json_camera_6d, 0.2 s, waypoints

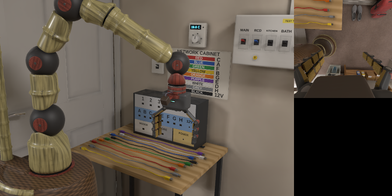R 101 151 1094, -1 97 25, 86 14 -49, 132. Camera 678, 1 -97 -25
{"arm": {"position": [0.101, 0.151, 1.094], "rotation": [0.512, -0.212, 0.833, 0.859, 0.138, -0.493], "gripper": 0.132}}

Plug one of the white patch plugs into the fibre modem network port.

{"arm": {"position": [0.098, 0.152, 1.103], "rotation": [0.497, -0.215, 0.841, 0.868, 0.132, -0.479], "gripper": 0.092}}
